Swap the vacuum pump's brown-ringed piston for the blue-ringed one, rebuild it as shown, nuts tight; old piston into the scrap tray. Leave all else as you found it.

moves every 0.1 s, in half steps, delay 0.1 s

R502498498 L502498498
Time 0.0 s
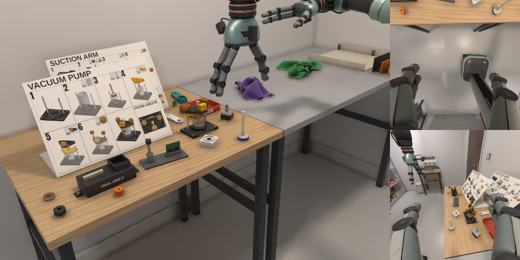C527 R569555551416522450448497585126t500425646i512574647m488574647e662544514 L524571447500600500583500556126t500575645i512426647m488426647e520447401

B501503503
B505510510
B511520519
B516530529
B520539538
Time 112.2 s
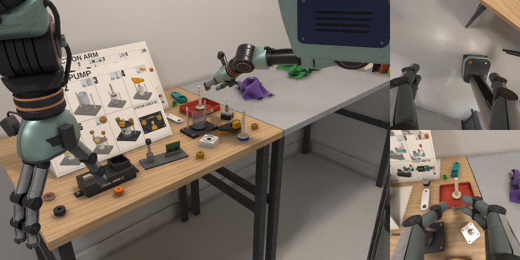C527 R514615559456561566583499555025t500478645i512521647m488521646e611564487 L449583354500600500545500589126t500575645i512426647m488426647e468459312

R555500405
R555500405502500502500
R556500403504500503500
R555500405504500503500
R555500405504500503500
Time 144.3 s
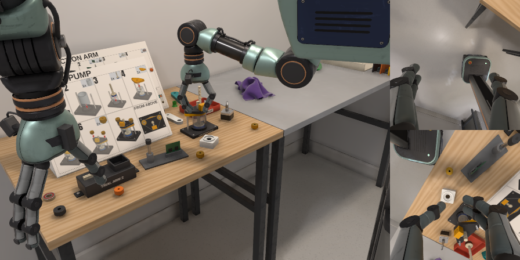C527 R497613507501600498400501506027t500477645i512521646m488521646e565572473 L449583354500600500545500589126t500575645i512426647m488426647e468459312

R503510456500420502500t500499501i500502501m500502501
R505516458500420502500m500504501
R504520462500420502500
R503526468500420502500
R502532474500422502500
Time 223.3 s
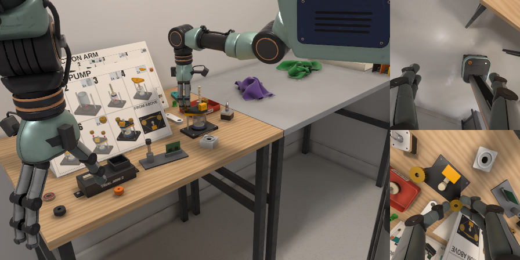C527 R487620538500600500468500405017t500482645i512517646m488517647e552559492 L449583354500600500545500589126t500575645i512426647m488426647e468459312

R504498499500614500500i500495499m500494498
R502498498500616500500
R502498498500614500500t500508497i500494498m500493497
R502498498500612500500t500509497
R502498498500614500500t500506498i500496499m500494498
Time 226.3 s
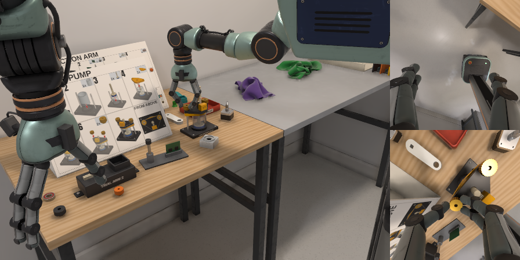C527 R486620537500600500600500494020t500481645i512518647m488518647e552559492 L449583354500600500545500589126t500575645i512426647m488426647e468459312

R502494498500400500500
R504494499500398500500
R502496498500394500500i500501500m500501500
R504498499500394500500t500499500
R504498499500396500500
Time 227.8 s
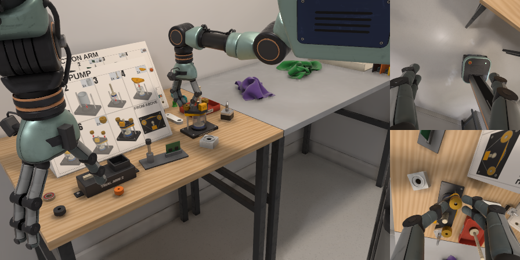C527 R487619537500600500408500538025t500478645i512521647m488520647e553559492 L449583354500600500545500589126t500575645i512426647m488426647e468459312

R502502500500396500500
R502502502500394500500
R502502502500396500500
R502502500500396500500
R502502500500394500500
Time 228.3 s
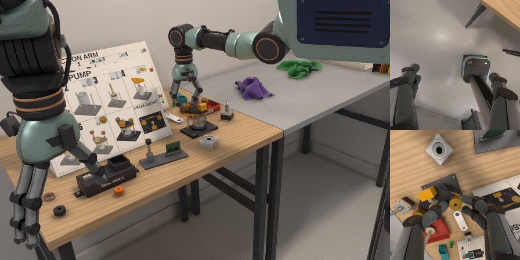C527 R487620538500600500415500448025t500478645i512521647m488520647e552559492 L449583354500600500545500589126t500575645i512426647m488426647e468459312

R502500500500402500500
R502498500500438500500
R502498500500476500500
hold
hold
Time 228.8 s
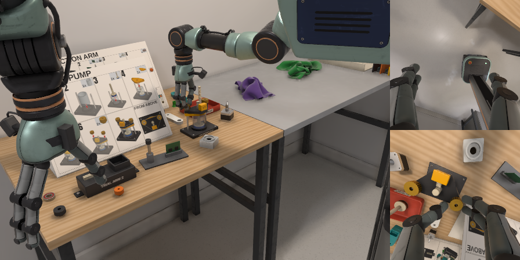C527 R487620538500600500456500410025t500478645i512521647m488520647e552558492 L449583354500600500545500589126t500575645i512426647m488426647e468459312

R502498498t500503500i500496500m500495500
R502498498500502502500t500504500i500495500
R502498498500512502500t500504500i500495500m500495500
R504498501500528500500t500500501i500499500m500499500
R504500499500548500500t500505498i500496498m500495498
R502500498500568500500t500511496i500492497m500491497
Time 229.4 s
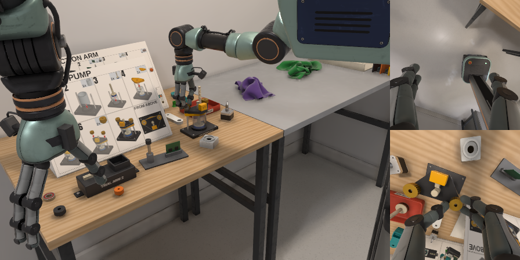C527 R487620538500600500444500417020t500480646i512518647m488517647e553559492 L449583354500600500545500589126t500575645i512426647m488426647e468459312

R502498500500586500500t500515494i500489496m500488495
R502498500500598500500
R502498498500604500500t500514494i500489496m500488495
R502496498500606500500m500488496
R502498498500606500500i500490497
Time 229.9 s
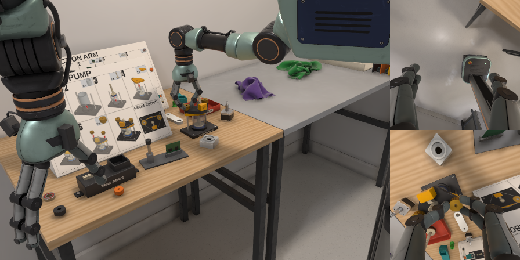C527 R487620537500600500401500485016t500482645i512516646m488516646e553559492 L449583354500600500545500589126t500575645i512426647m488426647e468459312

R502498498500604500500
R502496498500604500500
R502498498500604500500
R500498498500606500500
R500496498500606500500
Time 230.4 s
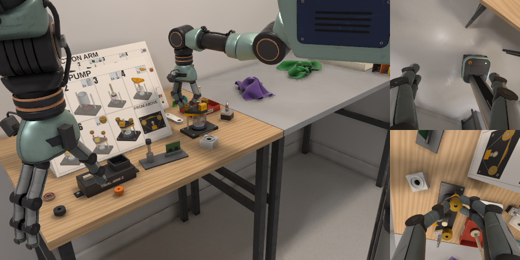C527 R487621537500600500430500571016t500483645i512516646m488516646e552559491 L449583354500600500545500589126t500575645i512426647m488426647e468459312

R500496500500606500500
R500498500502606500500
R500498500502606500500
R500496500500604502500
R500496500500604502500
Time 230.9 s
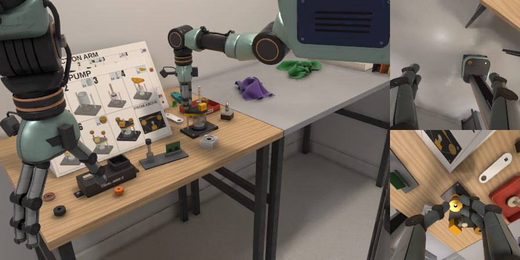C527 R487620537500600500517500598016t500482645i512516646m488516646e552559491 L449583354500600500545500589126t500575645i512426647m488426647e468459312

R500498500500606500500
R500498500500606500500
R500496500500606500500
R502498500500606502500
R502498500500608502500
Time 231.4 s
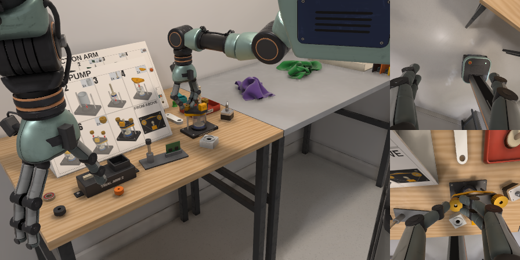C527 R486620537500600500590500544016t500483645i512516646m488516647e552559491 L449583354500600500545500589126t500575645i512426647m488426647e468459312

R502496500500608500500
R502498500500598500500
R501498496500562500500i500495498m500485495
Rt500514495m500482494
hold
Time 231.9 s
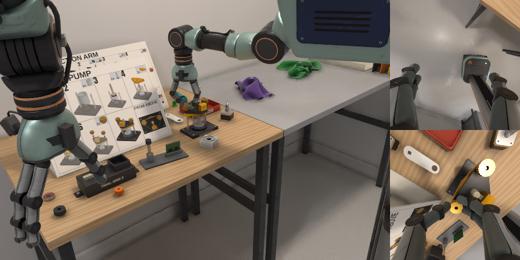C527 R487621539500600501595500470014t500484644i512510645m488519647e552558492 L449583354500600500545500589126t500575645i512426647m488426647e468459312

hold
Rm500481493
hold
R503496496500500500500
Ri500499499
hold
R501498496
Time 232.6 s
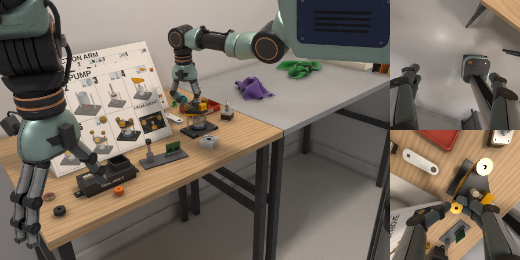C527 R487620539500600501595500469014t500484645i512511645m488519648e552558492 L449583354500600500545500589126t500575645i512426647m488426647e468459311

R502498498
hold
hold
hold
Ri500499500m500480492
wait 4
Rt500507497m500489496
Rt500501500i500500499m500499500
Rt500499500i500502500m500501500
Rt500497500i500503500m500502500
Rt500496500i500504501m500503500
Rt500493500i500511501m500506500
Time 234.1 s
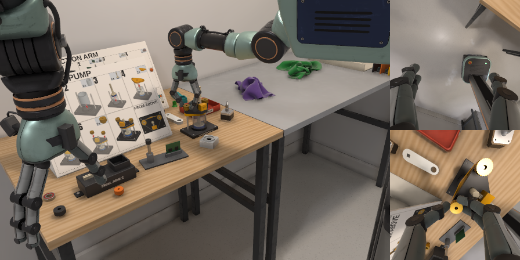C527 R487620539500600501595500470018t500481645i512512645m488521648e552558492 L449583354500600500545500589126t500575645i512426647m488426647e468459312

Rt500485500i500522501m500513499
R502498500t500478500i500528500m500519499
Rt500476500i500527500m500522499
Ri500518500
Ri500517500
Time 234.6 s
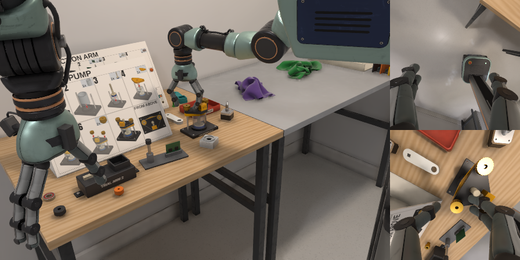C527 R486620539500600501595500470065t500457645i512536646m488542647e551558492 L449583354500600500545500589126t500575645i512426647m488426647e468459312

Ri500518500
Ri500520500m500501500
Ri500521499
Ri500523499
Ri500524498
Ri500526498
Ri500527497
Ri500529497
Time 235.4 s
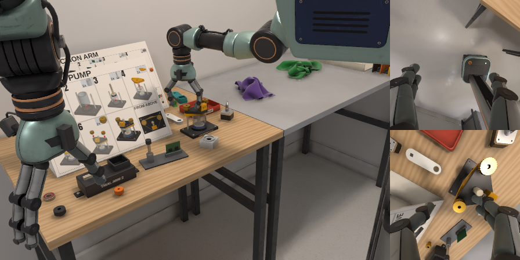C527 R485620539499600501595501470075t500451645i512540647m488548647e551558492 L449583354500600500545500589126t500575645i512426647m488426647e468459311

Ri500530496
Ri500530496
Ri500531496
Ri500530496
Ri500531495
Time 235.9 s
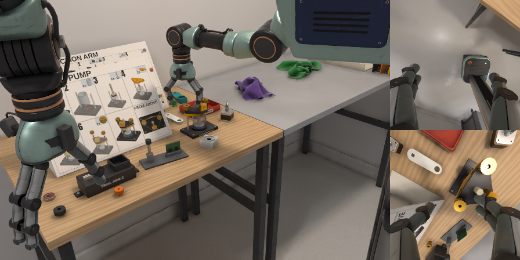C527 R485619539499600501595501470078t500451645i512545646m488548647e551558492 L449583354500600500545500589126t500575645i512426647m488426647e468459311

hold
Ri500531495
R519500495498500500500i500531495
R520482489498498502500i500532494
R521470483503490505500
R523464479510474512500
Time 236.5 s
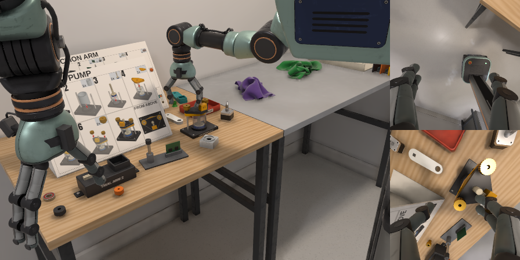C527 R485617539498600502596503473080t500451645i512550647m488548647e554560492 L448583354500600500545500589126t500575645i512426647m488426647e468459311

R519466481518460517500i500505499
R514466488521456520500i500481504
R511470492524454518500i500475505
R511474492524456516500i500481503
R513472492526454514500
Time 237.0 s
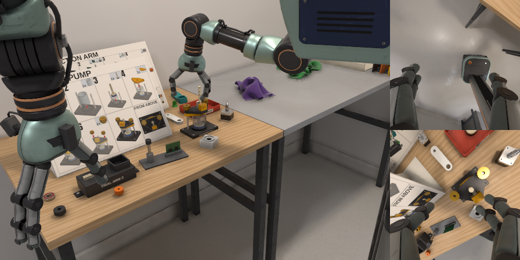C527 R489608535481597515598518510083t500451645i512555646m488548647e571567488 L449583354500600500545500589126t500575645i512426647m488426647e468459312

R516468490528456513500
R516468488530456513500i500498500
R514468488533458511500
R514470488533458509500
R511470492535460508500
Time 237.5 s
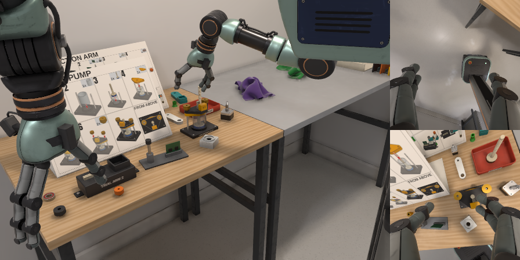C527 R492600533462588529583519552080t500451645i512548647m488548647e587569486 L449583354500600500545500589126t500575645i512426647m488426647e468459312

R511472492535464508500
R511476492533468507500
R511480492528474504500
R509484495522482503500
R507488497514488502500
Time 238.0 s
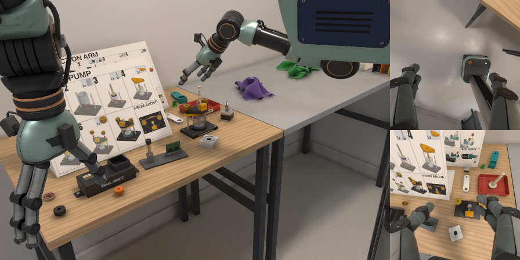C527 R494594531448575540563503577080t500451645i512548647m488548647e599568484 L449583354500600500545500589126t500575645i512426647m488426647e468459312

R504494499506494501500
R502498500502498500500
hold
hold
R502498498
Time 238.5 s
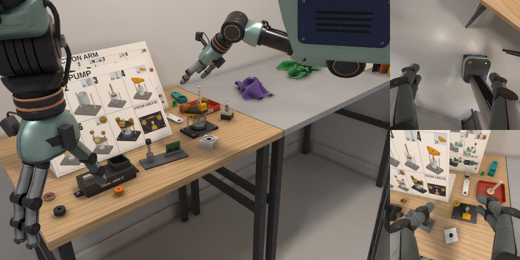C527 R494593531445573541560500580080t500451645i512548647m488548647e601568484 L449583354500600500545500589126t500575645i512426647m488426647e468459312

hold
hold
hold
hold
hold
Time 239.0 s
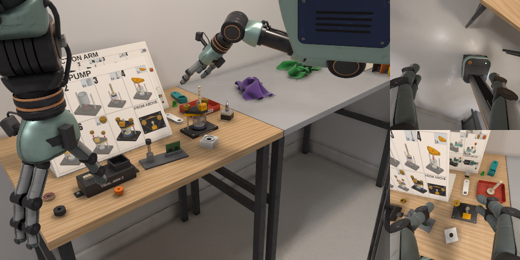C527 R494593531445573541560500580080t500451645i512548647m488548647e601568484 L449583354500600500545500589126t500575645i512426647m488426647e468459312

hold
hold
hold
hold
hold
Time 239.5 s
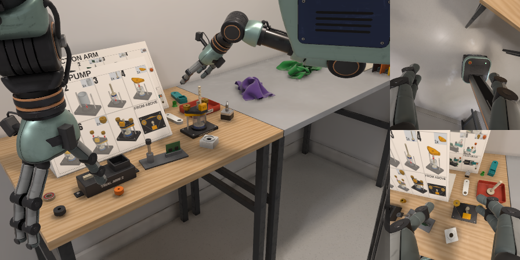C527 R494593531445573541560500580080t500451645i512548647m488548647e601568484 L449583354500600500545500589126t500575645i512426647m488426647e468459312

done
